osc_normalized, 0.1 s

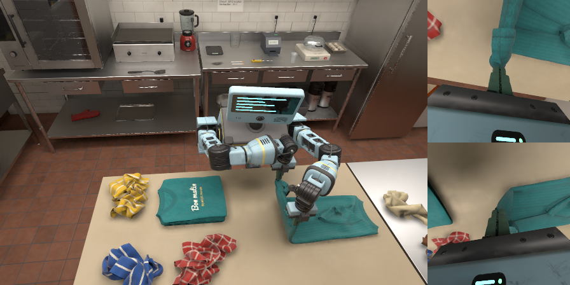R 361 87 1021, 1 0 -100, -1 100 0, 2. L 618 83 1022, 1 0 -100, 0 100 0, 2. Base. Camera 1173 -356 2004, -74 10 -67, 11 99 3

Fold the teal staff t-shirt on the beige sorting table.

[-0.003, -0.001, 0.001, 0.000, 0.000, 0.000, 1.00, 0.000, 0.000, 0.000, 0.000, 0.000, 0.000, 1.00, 0.000, 0.056, 0.000]
